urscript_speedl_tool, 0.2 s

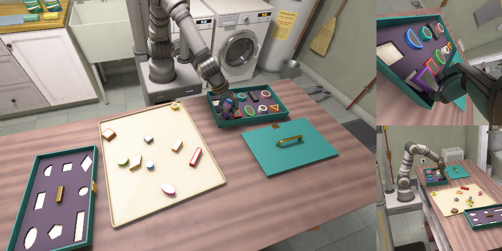R 168 553 545, -7 97 -25, 99 11 12, 18, tips 13 22 105, 20 54 106, 5 52 105. Base. Camera 1478, 1 76 65, 100 -2 0

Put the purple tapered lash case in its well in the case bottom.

speedl(in_tool([0.000, 0.005, 0.010, -0.04, 0.07, -0.11]), a=5)
rq_move(244)
set_thumb([0.000, 0.000, 0.000])
set_index([0.000, 0.000, 0.000])
set_middle([0.000, 0.000, 0.000])
set_base([0.000, 0.000, 0.00])
